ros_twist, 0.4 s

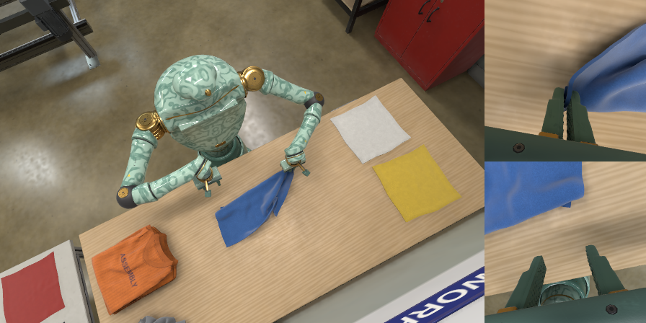R 379 -122 1013, 9 0 -100, -1 -100 0, 50. L 437 258 882, 0 1 -100, -1 -100 -1, 6. Base. Camera 789 -53 2189, -36 8 -93, 44 89 -9

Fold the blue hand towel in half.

right_twist: {linear: {x: 0.000, y: 0.000, z: 0.000}, angular: {x: 0.00, y: 0.00, z: 0.00}}
right_gripper: {position: 0.050}
left_twist: {linear: {x: 0.000, y: 0.000, z: 0.000}, angular: {x: 0.00, y: 0.00, z: 0.00}}
left_gripper: {position: 0.007}
cmd_vel: {linear: {x: -0.011, y: 0.149}, angular: {z: 0.000}}
